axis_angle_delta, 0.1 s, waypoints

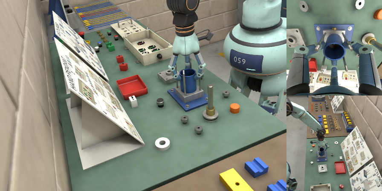R 435 -39 100, 0 0 -100, 81 59 0, 52, tips 0 -34 146, 30 17 146, -30 17 146. Base. Camera 1046 455 546, -52 -65 -55, -71 69 -15

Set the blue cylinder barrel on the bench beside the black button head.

position: 0.0 0.0 0.0; gripper: 3.7; thumb: 0.0 1.3 -0.4; index: -1.7 -1.0 -0.6; middle: 1.7 -1.0 -0.6
base: 0.0 0.0 0.0
